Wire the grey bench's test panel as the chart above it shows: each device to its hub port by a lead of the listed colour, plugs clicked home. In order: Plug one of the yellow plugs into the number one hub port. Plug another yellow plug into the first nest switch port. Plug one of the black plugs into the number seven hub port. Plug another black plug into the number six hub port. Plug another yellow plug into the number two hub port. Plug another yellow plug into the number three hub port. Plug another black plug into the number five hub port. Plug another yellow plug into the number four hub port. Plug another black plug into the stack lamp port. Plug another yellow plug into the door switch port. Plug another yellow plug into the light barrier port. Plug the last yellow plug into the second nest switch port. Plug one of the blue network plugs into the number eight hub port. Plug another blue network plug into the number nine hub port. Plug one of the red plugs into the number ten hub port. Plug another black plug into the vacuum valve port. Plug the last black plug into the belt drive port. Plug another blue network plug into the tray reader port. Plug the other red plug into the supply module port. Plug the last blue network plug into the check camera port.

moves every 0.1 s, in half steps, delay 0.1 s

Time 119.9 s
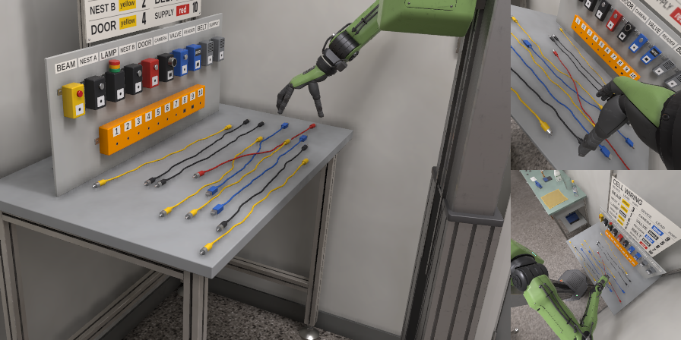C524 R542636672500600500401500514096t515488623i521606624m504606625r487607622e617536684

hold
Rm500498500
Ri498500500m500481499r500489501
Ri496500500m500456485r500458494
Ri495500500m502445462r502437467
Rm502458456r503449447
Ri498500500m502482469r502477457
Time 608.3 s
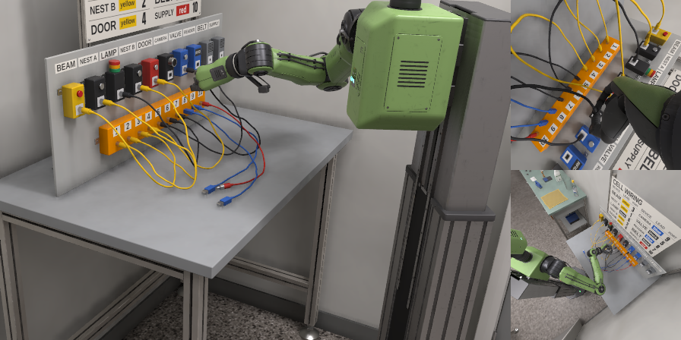C524 R472614662468528590414531459003t517534606i519558609m507545562r490543555e561606673

B500500476
R502500501 B500500463
B500500451
R502500501 B500500441
R502500501 B500500432
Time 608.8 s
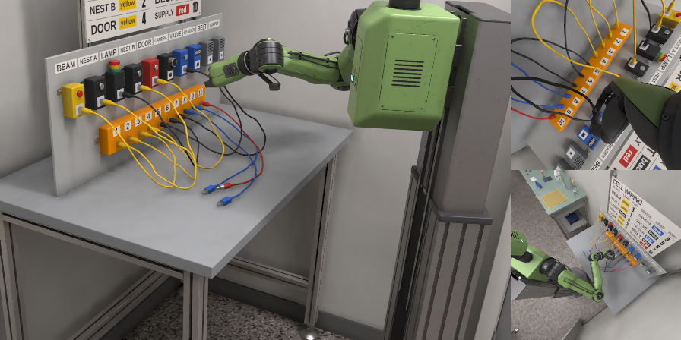C524 R490614680483528594409531474003t517534606i519558609m507545562r490543555e577606677

B500500427
R502500501 B500500421
B500500419
B500500419
B500500421
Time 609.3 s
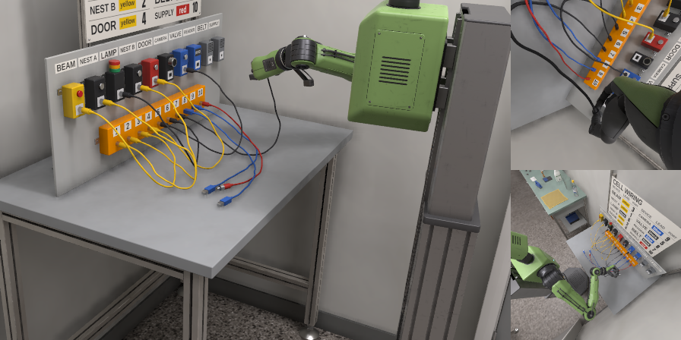C524 R528614703510528595405531501003t517534606i519558609m507545562r490543555e610605676

B500500425
B500500431
B500500439
B500500449
B500500460
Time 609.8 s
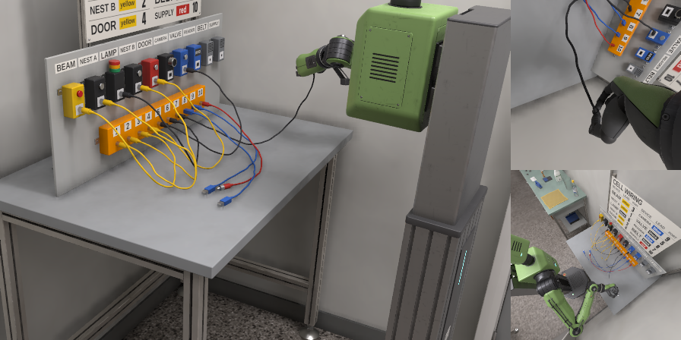C524 R561614713531528591407531522003t517534606i519558609m507545562r490543555e637605668

R496498499 B500500473
B500500486
R496500499
hold
R498500499
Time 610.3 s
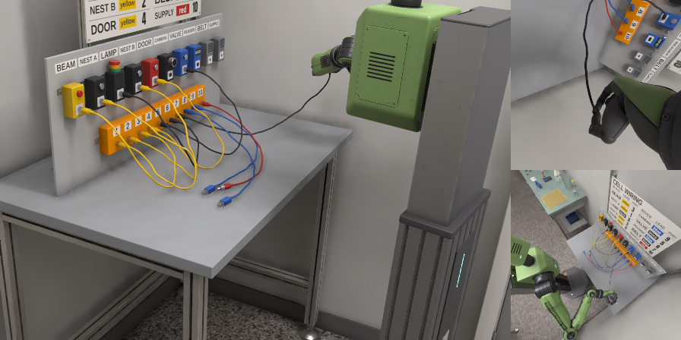C524 R566614714534528590408531525003t517534606i519558609m507545562r490543555e642606665

hold
hold
Rt502508496r500500501
hold
R496500500
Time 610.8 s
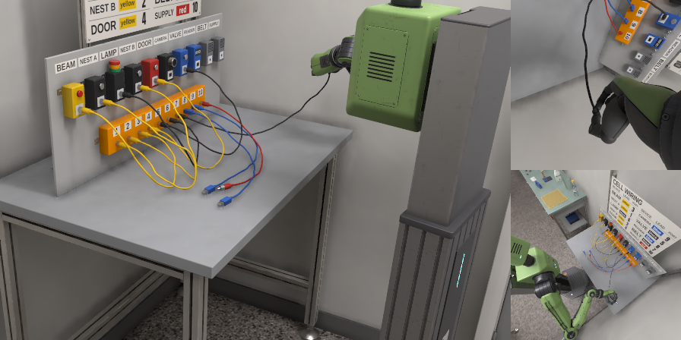C524 R566614714534528590408531525003t518534606i519558608m507545562r490543556e641606665

R487500501500498500500
R473500503500494500500
R462500505498492499500
R450502509499490497500
R438502511498488493500
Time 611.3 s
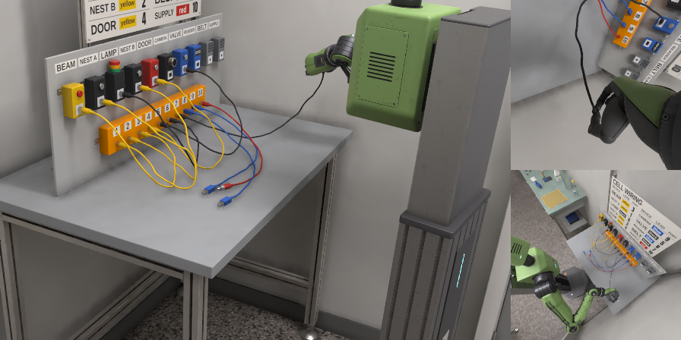C524 R558614715530529591407532520003t518534606i519558608m507545562r490543556e632617661

R427502512498484489500
R421502511497482484500t501511495i502489493
R417502512497478480500t501513494i502487492
R415504511496476475500t501515492i501485490
R413504510496472471500t502516491i501484489
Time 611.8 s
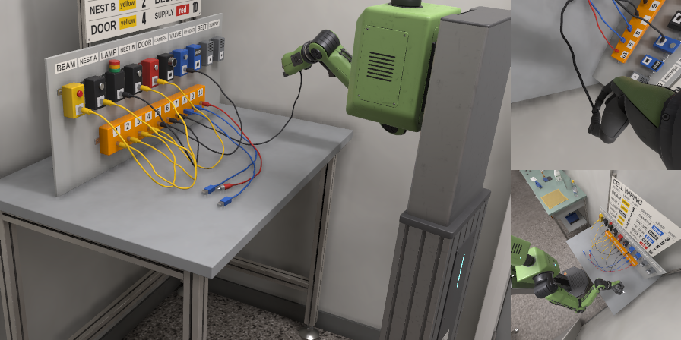C524 R538615719519528594412546504003t517534607i519558608m507545562r490543556e603630655

R411502510497470467500t502518489i503482487
R412502508499466463500t503519489i503481487
R412502508499464463500
R412502508499460461500
R410502507497458461500
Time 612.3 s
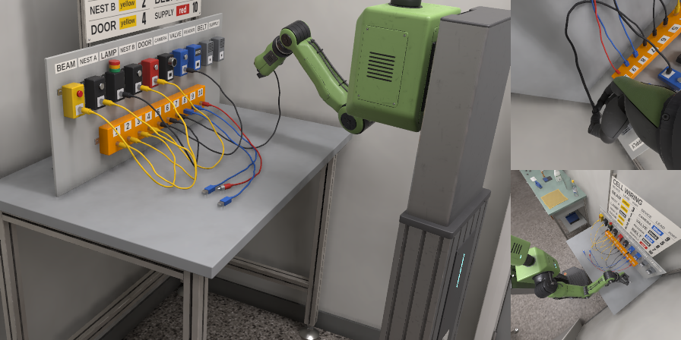C524 R515616722499528596433572479003t518534607i518558608m507545562r490543556e576628653

R410502507499456461500
R410500507499454461500
R414500509500456466500
R415498511498460470500
R426498511499468478500
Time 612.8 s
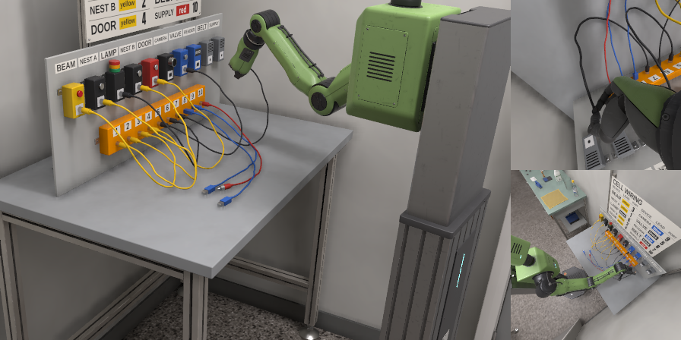C524 R491616725473533590472587459003t518534607i518558608m507545562r490543556e555615654

R438498511499478487500
R456500509
R471498510498496499500
R483498506499500502500
Rt500515491i503485490
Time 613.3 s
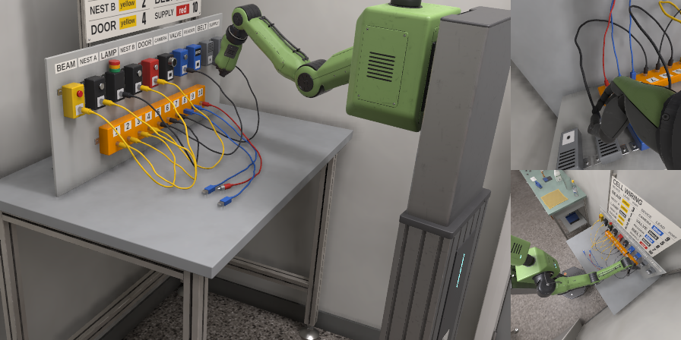C524 R481616728466536587481588456003t518534607i518558608m507545562r490543556e548605656

Rt499511494i502489493m500500499r500501499
Rt500509495i502490494r500500499
hold
Rm500500501
hold
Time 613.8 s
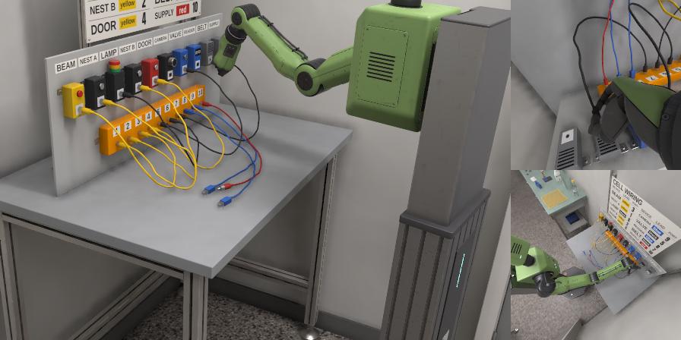C524 R480616728466536587481588456003t517534607i518558608m507545562r490543555e548605656

hold
hold
R500500500499500497500
R497500501497500497500
R493500502497500497500
R491500501496500499500
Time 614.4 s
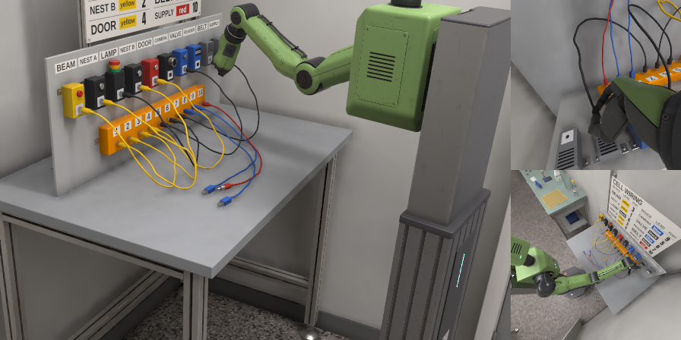C524 R480616729466538586482587454003t517534607i519558608m507545563r490543555e547604656

R493500502
R493498502
R492500504
R492498504
R492500504
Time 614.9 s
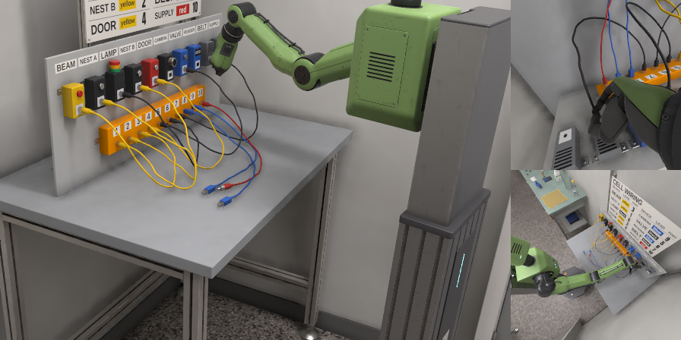C524 R478616729466539586482587453003t517534607i519558608m507545563r490543555e546601657

R493498502
hold
Rt500511494i502489493r500500501
Rt500513493i502487492
R497500501t501515492i503485491
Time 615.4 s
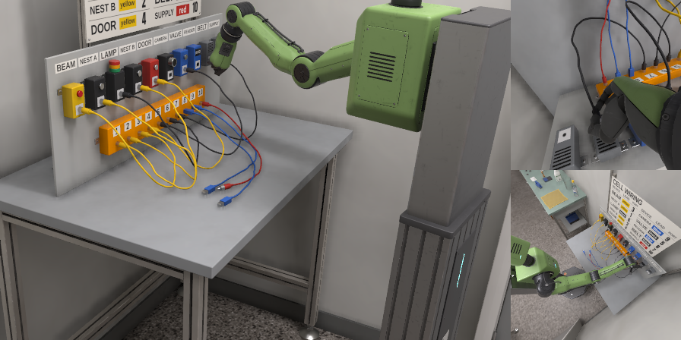C524 R477616730466539586482587453003t518534607i520558608m507545563r490543556e545601657

Rt501517491i502484489
Rt502519490i499484489
Rt503520489i502482487
R496500500500500500500t503520488
R495498502
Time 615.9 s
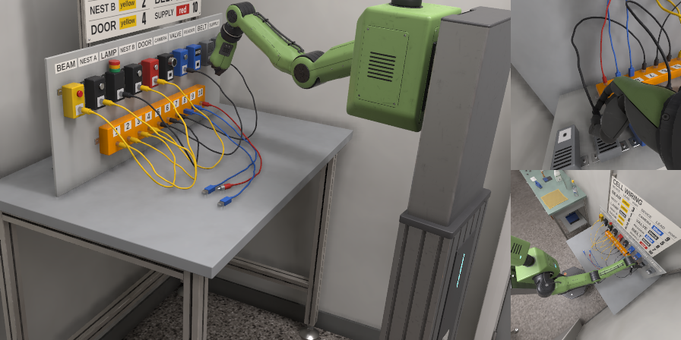C524 R477616730466539586482587453003t517534607i519558608m507545563r490543556e545600657

R492498504
R490496505
R488496504499500502500
R485496505
R485496507
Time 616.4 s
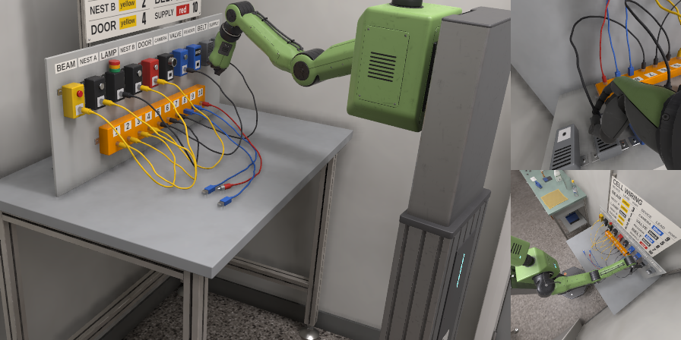C524 R476616730467540585482586453003t517534607i520558608m507545563r490543556e544599657

R483496506
R482498508
hold
hold
R490496505500500500500
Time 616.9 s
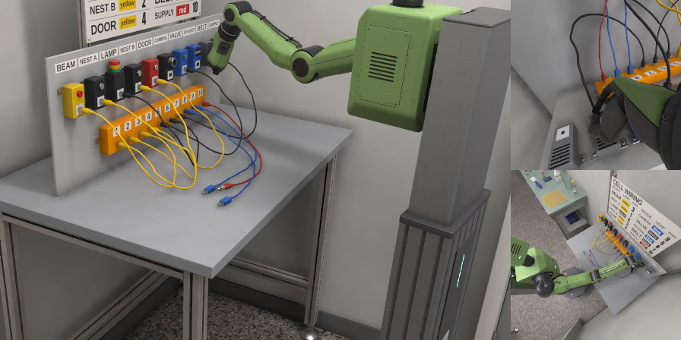C524 R475616731466540585482586452003t518534606i520558608m507545563r490543556e544597657

R495498502
R496498500
hold
hold
Rt501515493i502485491
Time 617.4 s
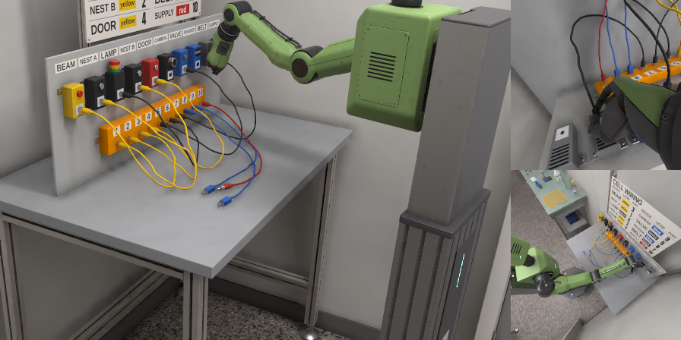C524 R475616730466540585482586452003t518534606i519558608m507545563r490543556e544597657

Rt500505498i500495497
Rt500499500i500501500
R495498502t500497501i500502500
Rt500496500i501503500
hold
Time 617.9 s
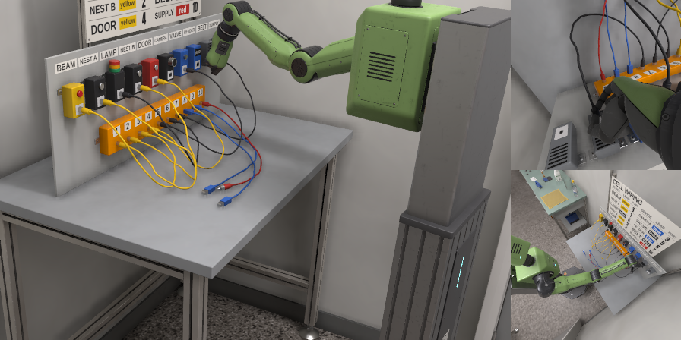C524 R474616731466540585482586452006t518531607i519560608m507545563r490543556e543597657

R504500501t500500499
Ri499502500m500499505r500498504
R503500499m500498507r500499505
R504498495m500498507r500499505
R507494488498502499500t499500501m500500506r500499505
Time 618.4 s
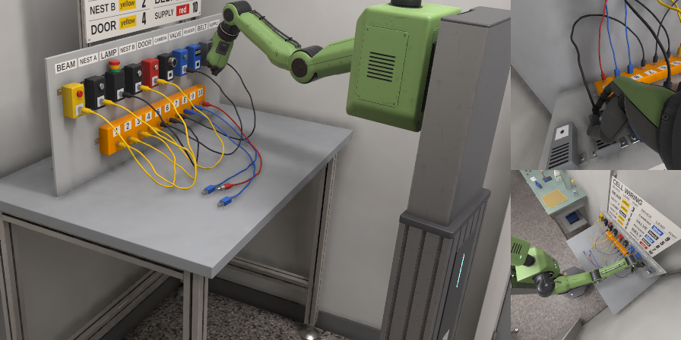C524 R475616730466540585482586452007t518531606i519563608m507543569r490542560e544598657

R511492481m500500505r500499505
R514490473i499500499r500499504
R521488467499504502500
R528486464495510507500t500497500i499503500
R539490463493524514500
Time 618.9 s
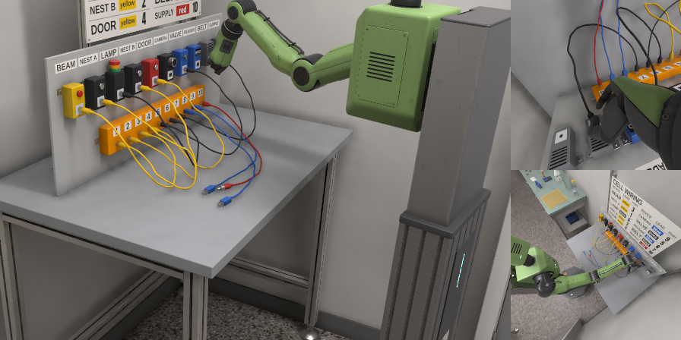C524 R480613723469541586478585451008t517531607i518563608m507543574r490540566e546604655

R543492465488536521500
R540498466486542527500
R535502468486542531500
R531508469486542533500
R526508469485542535500
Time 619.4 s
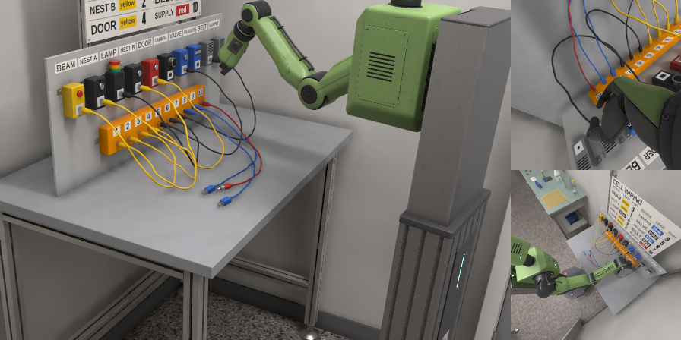C524 R490613714488546588442569456011t517528607i517566608m507543574r490540566e552615650

R523510468483540534500
R523512468482538536500
R520514469482538536500
R520514469482538538500
R520512469480536537500
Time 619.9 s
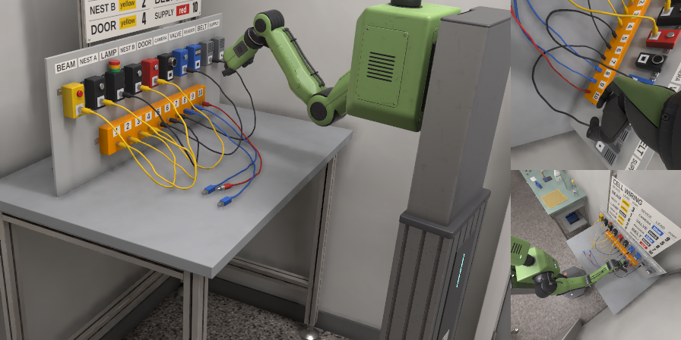C524 R496616706501557582412539474011t517528607i517566608m507543574r490540566e559625645

R523512468480534537500
R523514468480534537500
R523514468478532537500
R519514471479530535500
R518512475479526533500
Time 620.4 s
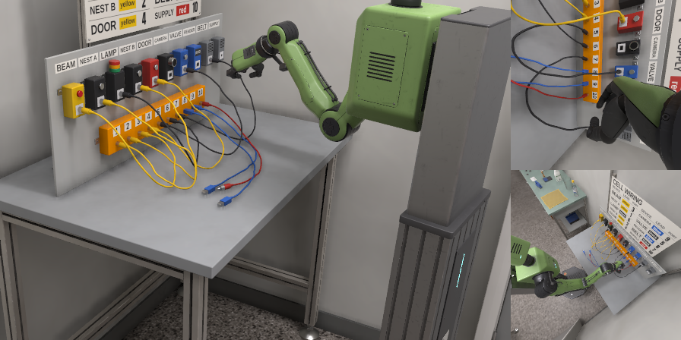C524 R502621696501573568400502500011t517528607i517566608m507543574r490540566e568633639

R517510478482522525500
R513508481486518520500
R509506486490512515500
R508504490494508511500
R504502495496504505500
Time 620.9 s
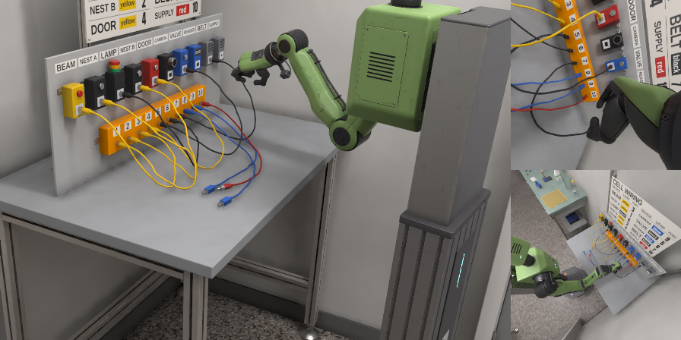C524 R505622692498579561402487513011t517528607i517566608m507543574r490540566e574636636

hold
hold
hold
B498500504
B494500516
R500498500 B487500533
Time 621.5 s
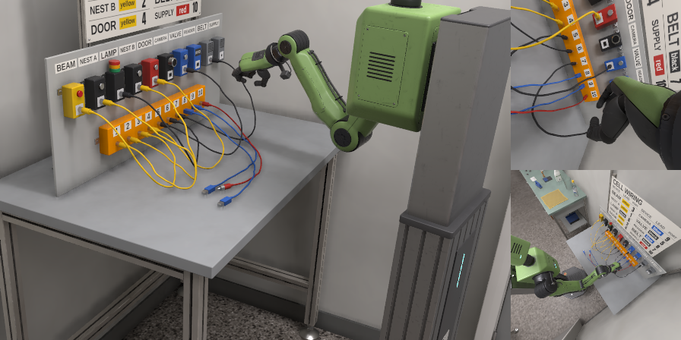C524 R504623692497580560402487512011t517528607i517566608m507543574r490540566e573637635

R499498497 B480499551
B475499563
R500498496 B473498569
B473498569
B475498565
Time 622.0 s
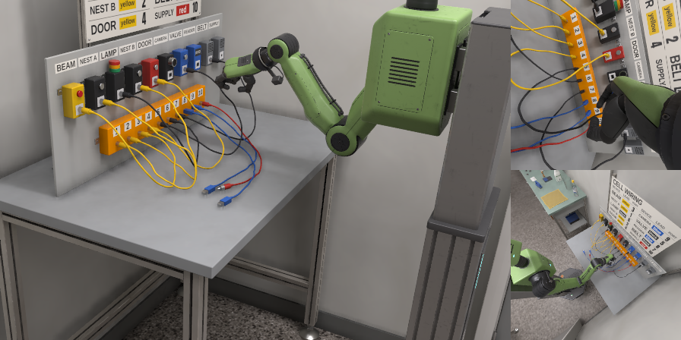C524 R489623666485580558401487492011t517528607i517566608m507543574r490540566e568636624

B478499554
B484499539
R501500503 B491500522
B497500512
R499502504 B500500517
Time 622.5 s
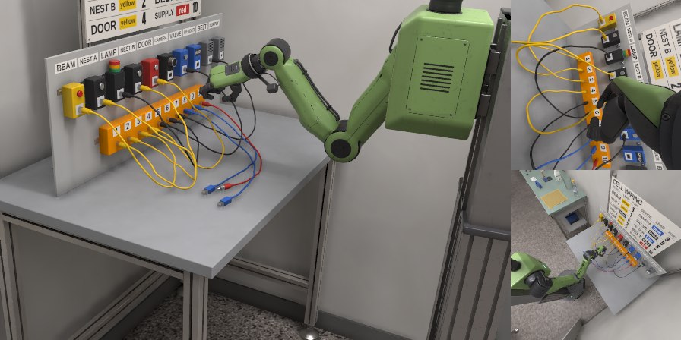C524 R482622645477580556403487478011t517528607i517566608m507543574r490540566e566636617

R498502499 B501500533
B500500551
R498498495 B500500563
B500500570
B500500570
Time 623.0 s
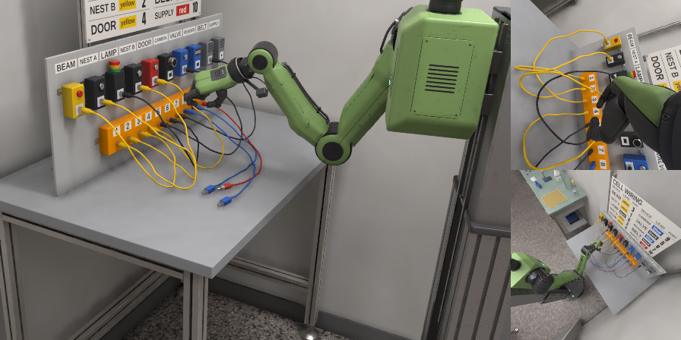C524 R469622625468580551408487463011t517528607i517566608m507543574r490540566e555636608

R500502500 B500500564
B500500553
B500500538
B500500520
R501500503
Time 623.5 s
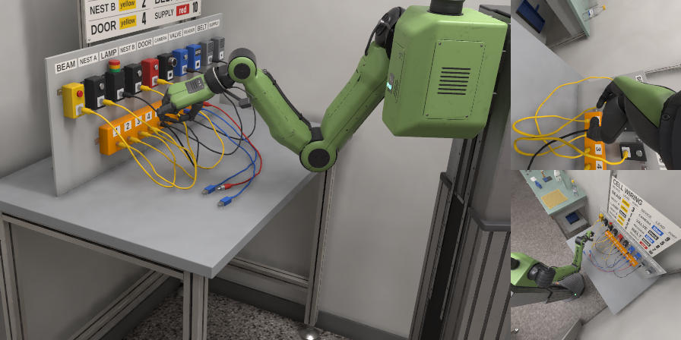C524 R457623596459580544417487446011t517528607i517566608m507543574r490540566e546636599

hold
hold
hold
hold
R504500506497504501500
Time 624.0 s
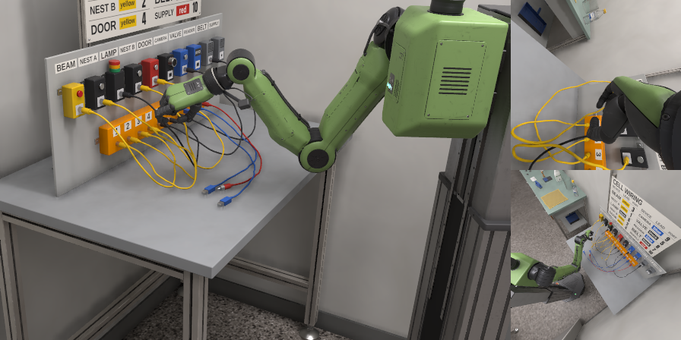C524 R457623597459580545417487446011t517528607i517566608m507543574r490540566e546636599

R508500514492510504500
R513500522487516506500
R517502528483520506500
R525504535479524509500
R532506540476526513500
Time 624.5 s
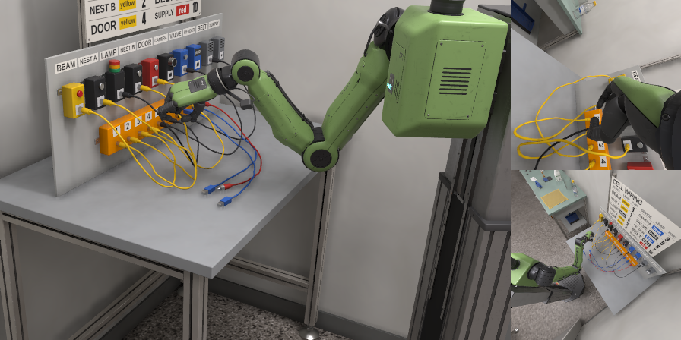C524 R460623601461582541412479458011t517528607i517566608m507543574r490540566e551638606

R542510543475526516500
R549514541472524517500
R554520533472520519500
R558526521470514517500
R564536506468510512500
